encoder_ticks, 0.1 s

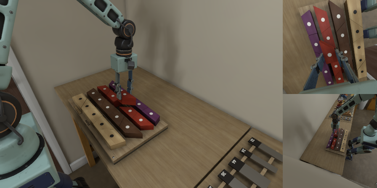R joints -32 28 -24 109 16 51 90, 454 108 112, -9 1 -100, -100 0 9, 44. Torso joints 383. Base. Camera 137 -432 537, 50 65 -57, 78 -62 -3
1680,2369,1779,3285,2227,2632,3076,44,383,0,0,2048

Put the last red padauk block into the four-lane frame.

1669,2372,1787,3292,2235,2623,3087,35,383,0,0,2048
